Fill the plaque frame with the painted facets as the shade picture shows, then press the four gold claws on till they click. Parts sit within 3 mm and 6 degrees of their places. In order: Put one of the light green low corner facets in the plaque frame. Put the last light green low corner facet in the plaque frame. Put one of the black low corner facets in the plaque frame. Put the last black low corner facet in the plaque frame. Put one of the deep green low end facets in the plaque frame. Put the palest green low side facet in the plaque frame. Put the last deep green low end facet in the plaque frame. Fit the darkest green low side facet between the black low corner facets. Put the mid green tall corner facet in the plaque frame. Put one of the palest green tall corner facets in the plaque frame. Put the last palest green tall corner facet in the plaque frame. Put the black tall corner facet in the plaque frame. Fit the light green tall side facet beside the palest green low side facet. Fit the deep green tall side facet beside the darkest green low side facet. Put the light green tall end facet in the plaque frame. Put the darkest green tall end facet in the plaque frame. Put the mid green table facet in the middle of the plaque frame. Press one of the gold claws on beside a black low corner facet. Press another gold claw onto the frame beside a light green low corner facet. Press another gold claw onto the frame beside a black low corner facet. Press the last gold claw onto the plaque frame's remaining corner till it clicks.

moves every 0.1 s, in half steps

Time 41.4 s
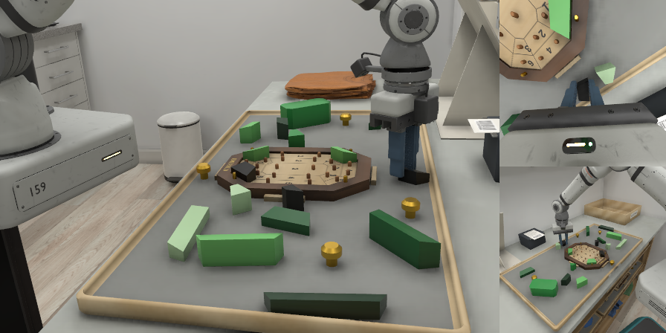C520 R551582442500600500575500566022e476468448

hold
hold
R500490500
R500472500
R498452499500504500500
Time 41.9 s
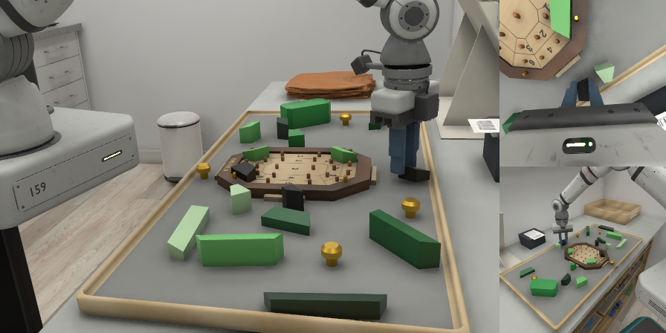C520 R551580442500600500575500566021e476466448

R494438500500512500500
R485440498500530500500
R475454498501552502500
R468474496501570502500
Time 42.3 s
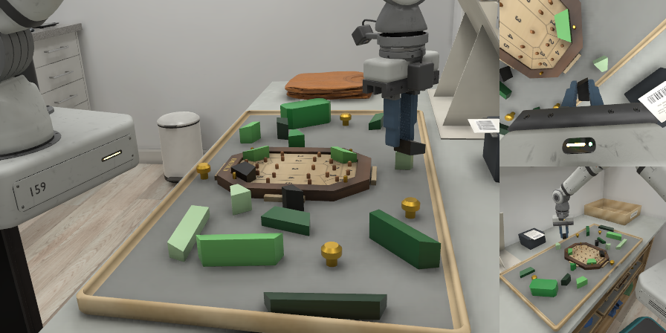C520 R548569441500600500587500550021e470460448

R464490495500578500500
R462496496500582500500
R462498496500582500500
R462500496500582500500
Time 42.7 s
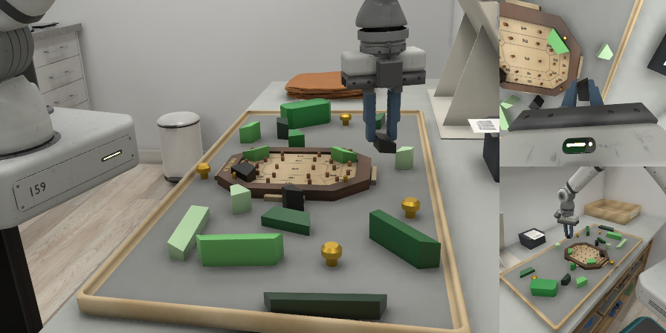C520 R541567440500600500600500496021e466454448

R462500496500582500500
R462500496501582502500
R462498496501582502500
R465506495500578500500
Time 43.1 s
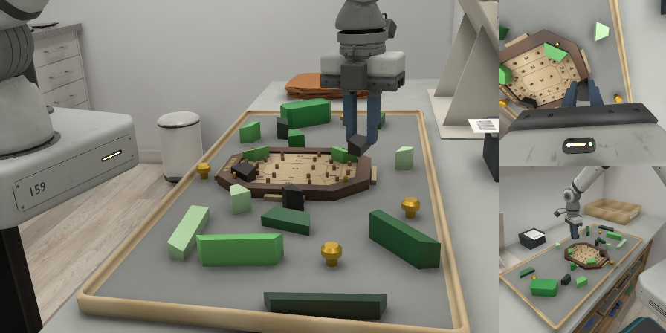C520 R533568439500600500582500443021e461450448

R467512494500572500500
R474524496500556500500
R485530498500536500500
R492530500500516500500
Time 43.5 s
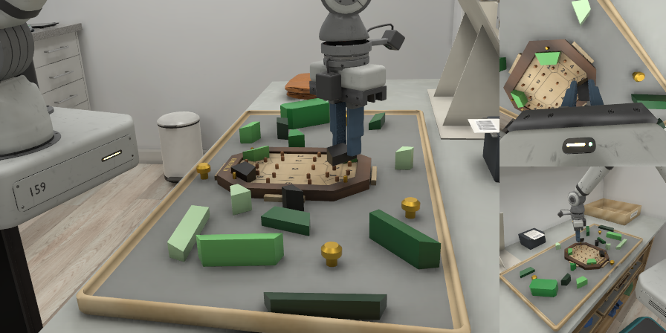C520 R528572438500600500554500416021e460449447

R496520501
hold
R500500500500500500500
R500500500
hold
